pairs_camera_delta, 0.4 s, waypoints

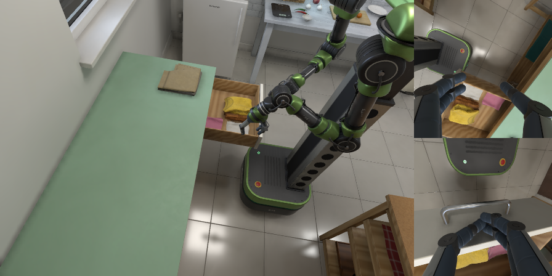R 359 -168 1504, -39 68 62, -1 67 -74, 0, tips 0 -4 144, 12 4 146, -12 5 146. L 207 -31 1141, -10 57 82, -98 11 -19, 60, tips 0 39 146, 12 -38 147, -12 -38 147. Base. Camera 1190, 9 -57 -82

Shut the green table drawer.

R: position x=-50 y=-8 z=+0 rotation rx=+1.4 ry=-2.0 rz=+2.3 thumb thumb_x=+0 thumb_y=+2 thumb_z=-1 index index_x=+0 index_y=-1 index_z=-1 middle middle_x=+0 middle_y=-2 middle_z=-1 | L: position x=-1 y=+0 z=+1 rotation rx=+0.0 ry=+0.1 rz=-0.1 grip=+1 thumb thumb_x=+0 thumb_y=+0 thumb_z=+0 index index_x=+0 index_y=+0 index_z=+0 middle middle_x=+0 middle_y=+0 middle_z=+0
